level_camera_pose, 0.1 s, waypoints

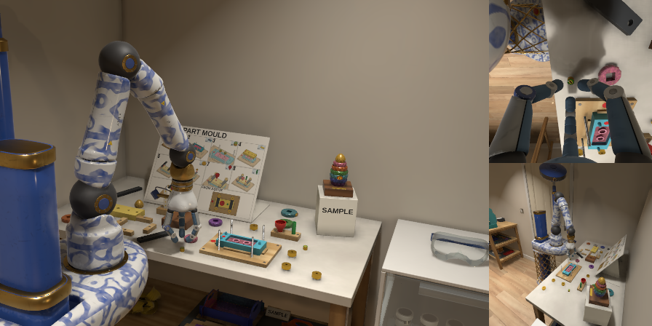R -156 660 1411, 0 100 0, 79 0 61, 26, tips 0 -22 147, 19 11 146, -18 10 146. Base. Camera 708, 1 29 96, 100 -4 0
R461665603500600500579500561026t500500500i500500500m500500500 B500500500

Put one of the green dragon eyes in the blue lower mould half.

R461667603500600500579500561027m499500500
